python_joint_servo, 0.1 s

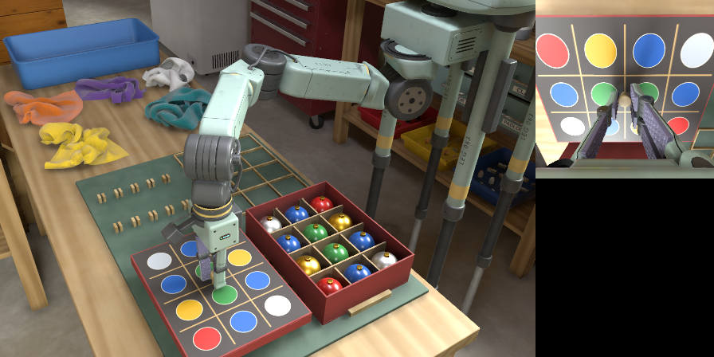R joints 19 104 -93 72 -76 91 53, 811 186 90, 0 0 -100, 0 -100 0, 18. Torso joints 577. Base. Camera 1076 776 751, -43 -69 -58, -86 52 2
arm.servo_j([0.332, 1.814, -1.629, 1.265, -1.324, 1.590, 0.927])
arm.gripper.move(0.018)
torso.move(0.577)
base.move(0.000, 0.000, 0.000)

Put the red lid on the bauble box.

arm.servo_j([0.330, 1.824, -1.622, 1.258, -1.316, 1.601, 0.924])
arm.gripper.move(0.000)
